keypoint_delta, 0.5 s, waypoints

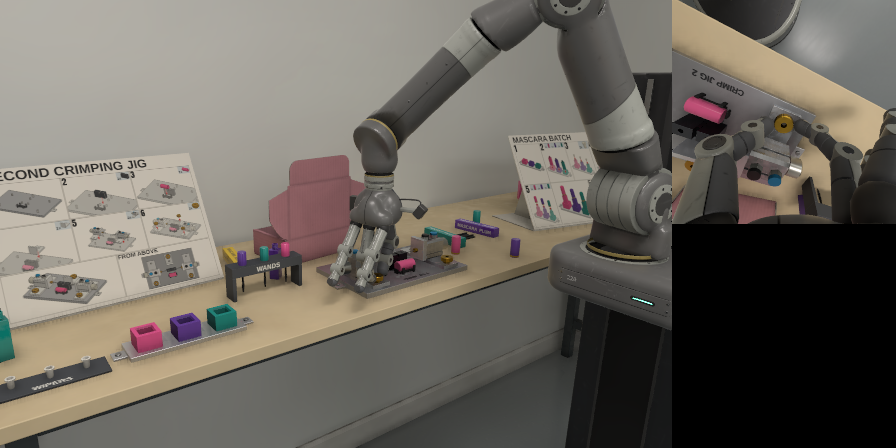R 87 386 1039, 0 100 0, -54 0 -84, 27, tips 0 -26 176, 30 125 157, 0 24 178, -30 124 157. Base. Camera 1283, 0 27 96, 100 0 0

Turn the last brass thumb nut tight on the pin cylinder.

R500503500491500480509500520t500535483i500493506m500449470r500490507 B500500500
